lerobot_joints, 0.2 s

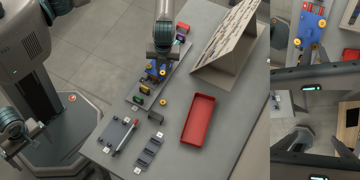R joints 97 50 -81 133 -77 97 -96, 437 -221 1024, 0 0 -100, 0 -100 0, 128. L joints 100 66 -99 117 94 -88 -2, 514 377 955, 0 0 -100, 80 60 0, 24. Torso joints 678. Base. Camera 1054 -259 2198, -39 34 -86, 72 69 -5
{"right_j1.pos": 97.0, "right_j2.pos": 50.4, "right_j3.pos": -81.1, "right_j4.pos": 133.0, "right_j5.pos": -77.0, "right_j6.pos": 97.3, "right_j7.pos": -96.1, "right_grip.pos": 100, "left_j1.pos": 100.2, "left_j2.pos": 65.9, "left_j3.pos": -99.3, "left_j4.pos": 117.2, "left_j5.pos": 93.5, "left_j6.pos": -88.0, "left_j7.pos": -2.3, "left_grip.pos": 19, "t1.pos": 678.1, "forward.pos": 0.0, "left.pos": 0.0, "turn_left.pos": 0.0}

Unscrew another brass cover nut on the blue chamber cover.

{"right_j1.pos": 96.7, "right_j2.pos": 50.4, "right_j3.pos": -81.2, "right_j4.pos": 133.2, "right_j5.pos": -77.3, "right_j6.pos": 97.2, "right_j7.pos": -96.1, "right_grip.pos": 100, "left_j1.pos": 99.9, "left_j2.pos": 66.0, "left_j3.pos": -99.4, "left_j4.pos": 117.3, "left_j5.pos": 93.3, "left_j6.pos": -87.8, "left_j7.pos": 35.7, "left_grip.pos": 10, "t1.pos": 680.6, "forward.pos": -0.1, "left.pos": 0.1, "turn_left.pos": 0.0}
